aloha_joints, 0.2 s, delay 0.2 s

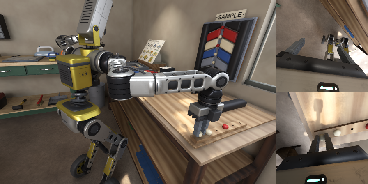R joints 90 135 -86 90 -90 95 -105, 42 -664 46, 0 0 -100, 87 -50 0, 20. L joints 147 74 -122 128 -65 100 -129, 302 296 158, 0 0 -100, 0 -100 0, 110. Torso joints 328. Base. Camera -412 -712 364, 73 56 -39, 62 -79 3
[2.569, 1.300, -2.131, 2.226, -1.129, 1.749, -2.248, 1.00, 1.578, 2.357, -1.497, 1.572, -1.577, 1.649, -1.838, 0.18, 0.328, 0.000, 0.000, 0.000]

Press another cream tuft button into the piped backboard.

[2.571, 1.298, -2.130, 2.224, -1.126, 1.752, -2.248, 1.00, 1.521, 2.315, -1.352, 1.695, -1.514, 1.748, -1.664, 0.00, 0.327, 0.000, 0.000, 0.000]
